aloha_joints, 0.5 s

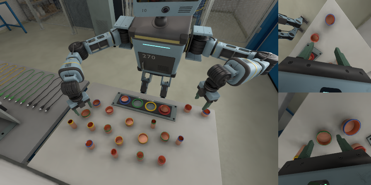R joints 101 50 -85 81 83 -86 -29, 561 -353 52, 0 0 -100, -87 50 0, 76. L joints 115 75 -87 130 94 -93 -5, 367 325 153, 1 -1 -100, 87 49 0, 70. Torso joints 445. Base. Camera 876 118 727, -63 -20 -75, -30 95 0
[2.009, 1.301, -1.522, 2.275, 1.645, -1.624, -0.082, 0.63, 1.762, 0.868, -1.482, 1.418, 1.456, -1.497, -0.501, 0.69, 0.445, 0.000, 0.000, 0.000]

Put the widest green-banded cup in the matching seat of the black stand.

[2.010, 1.301, -1.521, 2.280, 1.642, -1.626, -0.078, 0.63, 1.740, 0.847, -1.485, 1.388, 1.444, -1.475, -0.510, 0.69, 0.445, 0.000, 0.000, 0.000]
